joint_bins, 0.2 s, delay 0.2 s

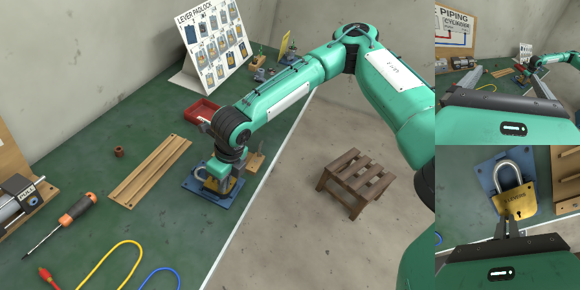R joints 98 73 -115 122 83 -75 -105, 453 -371 50, 0 0 -100, -44 -90 0, 7. L joints 26 16 -7 133 -109 70 -5, 506 68 316, 42 -90 -7, -89 -43 15, 110. Torso joints 590. Base. Camera 410 115 675, 10 -71 -70, -98 -21 7

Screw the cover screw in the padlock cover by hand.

125 127 129 127 128 128 207 0 126 128 128 128 128 127 126 255 131 128 128 128
